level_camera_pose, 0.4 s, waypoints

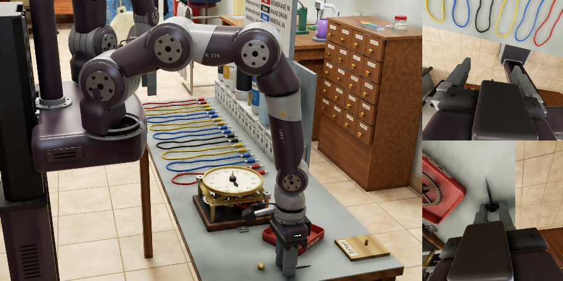R 170 696 968, 0 100 0, 26 0 -97, 28. L -196 475 1609, 0 100 -1, 29 0 -96, 94. Base. Camera 711, 0 38 93, 100 -1 0
R543674492500600500526500403028 L451619652500600499529500404094 B500500500

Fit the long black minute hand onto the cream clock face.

R543674492500600500525500403000 L451619652500600500529500404094
